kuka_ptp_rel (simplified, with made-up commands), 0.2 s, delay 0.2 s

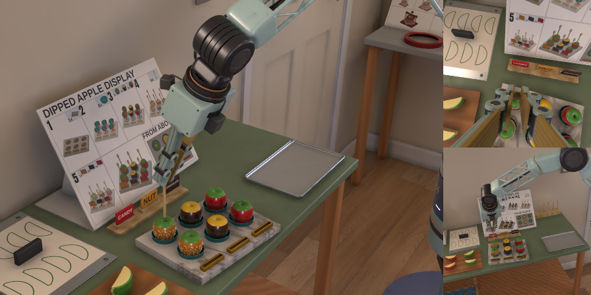R joints -37 42 79 -27 52 82, 862 471 186, 35 -20 -92, -49 -87 0, 12. Torso joints 39. Base. Camera 687 1727 918, 4 -88 -47, -100 -6 3

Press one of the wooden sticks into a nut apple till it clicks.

PTP_REL {A1 0.00, A2 0.21, A3 0.21, A4 -0.16, A5 -0.38, A6 0.25}
GRIP(0.0)
